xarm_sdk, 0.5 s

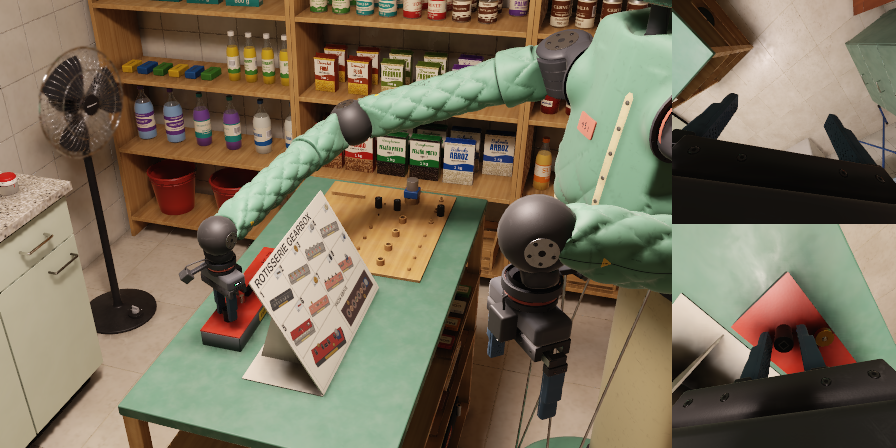R 931 -248 73, 0 0 -100, 42 -91 0, 32. L 695 581 485, 0 0 -100, 0 100 0, 110. Base. Camera 1138 1199 1135, -27 -82 -50, -94 33 -3
right.set_servo_cartesian([930.8, -247.6, 73.0, 179.9, 0.3, 24.7])
right.set_gripper_position(251)
left.set_servo_cartesian([695.2, 581.2, 485.4, -180.0, -0.2, -180.0])
left.set_gripper_position(850)
base.move(0.0, 0.0, 0.0)

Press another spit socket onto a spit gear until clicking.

right.set_servo_cartesian([891.0, -288.7, 121.3, 179.6, 0.3, 26.0])
left.set_servo_cartesian([693.8, 581.4, 486.1, -180.0, -0.2, -180.0])
